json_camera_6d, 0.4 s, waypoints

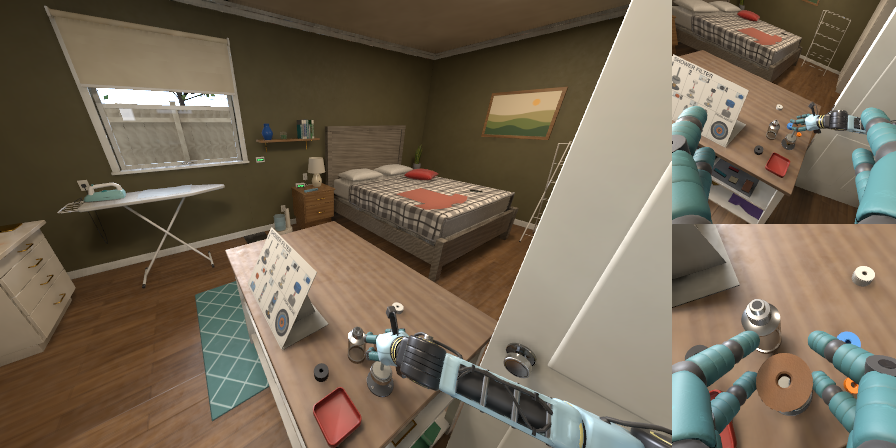R 123 317 606, -15 32 93, 98 -8 18, 35, tips 19 -26 131, 19 26 131, -19 29 131, -19 -28 131. L -305 72 170, 61 -7 79, 79 -2 -61, 112, tips 19 66 131, 19 -66 131, -19 -66 131, -19 66 131. Base. Camera 1517, 0 -91 -42
{"right": {"position": [0.123, 0.317, 0.606], "rotation": [-0.136, -0.942, 0.306, 0.979, -0.081, 0.185], "gripper": 0.035, "thumb": [0.019, -0.026, 0.131], "index": [0.019, 0.026, 0.131], "middle": [-0.019, 0.029, 0.131], "ring": [-0.019, -0.028, 0.131]}, "left": {"position": [-0.305, 0.072, 0.170], "rotation": [-0.059, -0.997, -0.041, 0.790, -0.022, -0.612], "gripper": 0.112, "thumb": [0.019, 0.066, 0.131], "index": [0.019, -0.066, 0.131], "middle": [-0.019, -0.066, 0.131], "ring": [-0.019, 0.066, 0.131]}, "base": [0.000, 0.000, 0.000]}

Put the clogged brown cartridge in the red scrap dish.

{"right": {"position": [0.052, 0.353, 0.571], "rotation": [-0.270, -0.924, 0.269, 0.919, -0.165, 0.357], "gripper": 0.036, "thumb": [0.019, -0.026, 0.131], "index": [0.019, 0.026, 0.131], "middle": [-0.019, 0.021, 0.130], "ring": [-0.019, -0.021, 0.130]}, "left": {"position": [-0.306, 0.072, 0.170], "rotation": [-0.059, -0.997, -0.042, 0.791, -0.021, -0.612], "gripper": 0.112, "thumb": [0.019, 0.066, 0.131], "index": [0.019, -0.066, 0.131], "middle": [-0.019, -0.066, 0.131], "ring": [-0.019, 0.066, 0.131]}, "base": [0.000, 0.000, 0.000]}
